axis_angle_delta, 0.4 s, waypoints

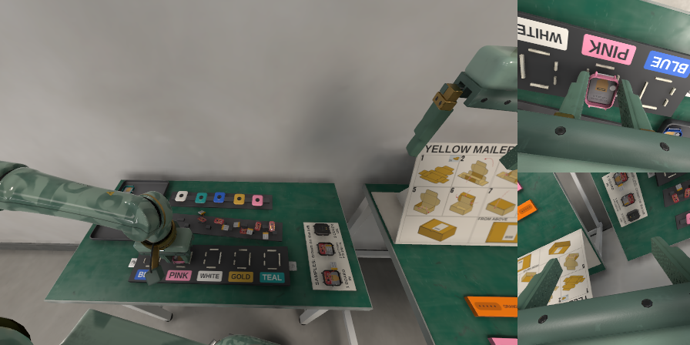R 410 -212 400, 0 0 -100, 0 100 0, 110. L 284 265 49, -2 0 -100, -21 98 0, 36. Base. Camera 147 18 583, 66 15 -74, 22 -98 0

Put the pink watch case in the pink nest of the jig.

right position: 0.0 0.0 0.0
left position: 0.0 -0.2 -0.1; rotation: -0.19 0.06 0.98 0.6; gripper: 3.0
base: 0.0 0.0 0.0
